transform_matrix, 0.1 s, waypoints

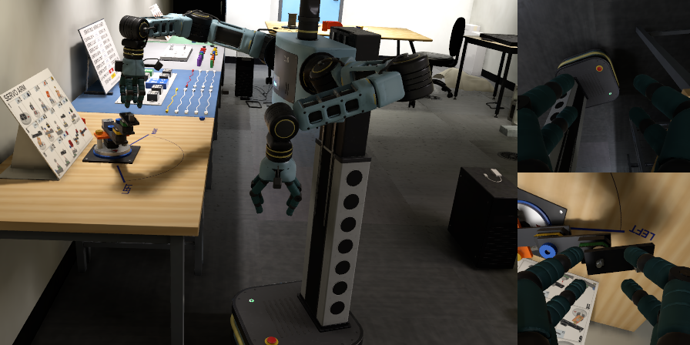R 565 -131 247, 7 0 -100, -15 99 -1, 37, tips 19 -26 132, 19 27 131, -19 26 131, -19 -27 132. L 283 440 135, -6 -17 -98, 94 -35 0, 54, tips 19 35 131, 19 -35 131, -19 -35 131, -19 35 131. Base. Camera 690 1514 674, -30 -88 -37, -95 30 6
right matrix: -0.986 -0.150 0.073 0.565 -0.150 0.989 0.000 -0.131 -0.072 -0.011 -0.997 0.247; gripper: 0.037; thumb: 0.019 -0.026 0.132; index: 0.019 0.027 0.131; middle: -0.019 0.026 0.131; ring: -0.019 -0.027 0.132
left matrix: 0.340 0.938 -0.059 0.283 0.924 -0.345 -0.166 0.440 -0.176 0.002 -0.984 0.135; gripper: 0.054; thumb: 0.019 0.035 0.131; index: 0.019 -0.035 0.131; middle: -0.019 -0.035 0.131; ring: -0.019 0.035 0.131
base: 0.000 0.000 0.000

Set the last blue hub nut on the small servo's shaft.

right matrix: -0.993 -0.099 0.068 0.515 -0.099 0.995 0.001 -0.220 -0.068 -0.006 -0.998 0.226; index: 0.019 0.027 0.132; middle: -0.019 0.026 0.132; ring: -0.019 -0.026 0.131
left matrix: 0.341 0.938 -0.059 0.283 0.922 -0.346 -0.172 0.440 -0.182 0.004 -0.983 0.135; index: 0.019 -0.035 0.132; middle: -0.019 -0.035 0.132
